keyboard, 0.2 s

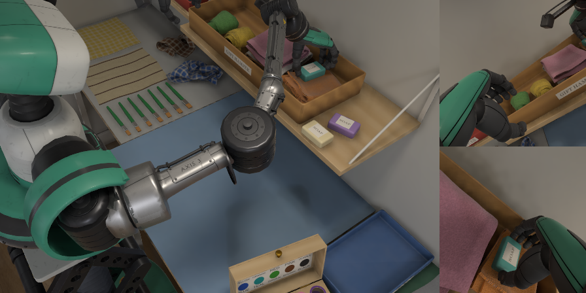R 237 665 868, 11 99 -6, 87 -7 49, 61, tips 15 11 125, 21 87 125, 3 88 125, -13 82 121, -27 83 109. L -80 571 970, 36 90 24, -75 43 -50, 49, tips 15 -15 124, 21 -79 125, 4 -79 126, -13 -80 121, -28 -82 109. Base. Camera 1092, 1 75 67, 100 -1 0

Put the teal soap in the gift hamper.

R> r4 x15
